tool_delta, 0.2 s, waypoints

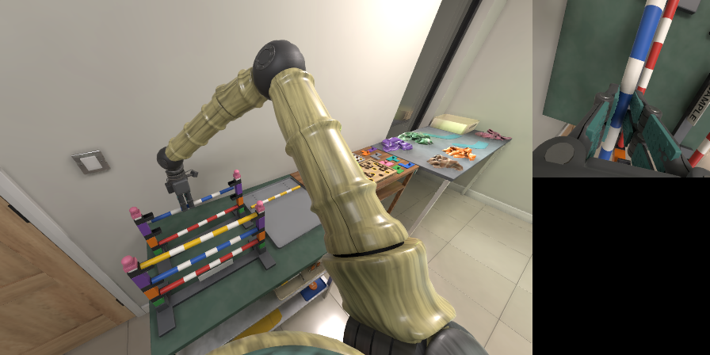R -348 544 570, 0 100 0, 59 0 -81, 17. Base. Camera 744, 0 57 82, 100 0 0

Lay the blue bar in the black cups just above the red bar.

R493511502500500500493 B500500500
